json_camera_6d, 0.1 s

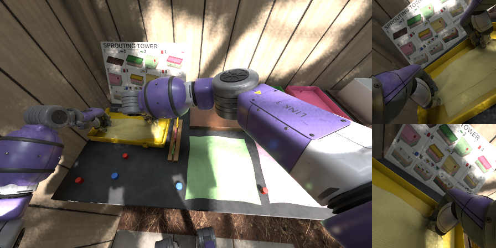R -166 -22 602, 0 63 78, 11 -77 63, 2, tips 15 30 124, 21 45 124, 5 47 125, -12 47 122. L -369 13 574, 0 59 81, -11 80 -59, 15, tips 15 -32 125, 21 -62 126, 4 -61 125, -13 -60 122. Base. Camera 482, 0 -63 -78
{"right": {"position": [-0.166, -0.022, 0.602], "rotation": [-0.994, -0.083, 0.065, 0.106, -0.772, 0.627], "gripper": 0.002, "thumb": [0.015, 0.030, 0.124], "index": [0.021, 0.045, 0.124], "middle": [0.005, 0.047, 0.125], "ring": [-0.012, 0.047, 0.122]}, "left": {"position": [-0.369, 0.013, 0.574], "rotation": [0.994, 0.088, -0.064, -0.108, 0.801, -0.589], "gripper": 0.015, "thumb": [0.015, -0.032, 0.125], "index": [0.021, -0.062, 0.126], "middle": [0.004, -0.061, 0.125], "ring": [-0.013, -0.060, 0.122]}, "base": [0.000, 0.000, 0.000]}

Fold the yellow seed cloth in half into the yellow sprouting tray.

{"right": {"position": [-0.166, -0.021, 0.603], "rotation": [-0.994, -0.083, 0.066, 0.106, -0.772, 0.627], "gripper": 0.000, "thumb": [0.016, 0.039, 0.122], "index": [0.020, 0.040, 0.122], "middle": [0.005, 0.045, 0.124], "ring": [-0.012, 0.047, 0.122]}, "left": {"position": [-0.369, 0.015, 0.577], "rotation": [0.994, 0.087, -0.065, -0.109, 0.800, -0.591], "gripper": 0.005, "thumb": [0.015, -0.037, 0.125], "index": [0.021, -0.056, 0.126], "middle": [0.004, -0.056, 0.125], "ring": [-0.013, -0.054, 0.122]}, "base": [0.000, 0.000, 0.000]}
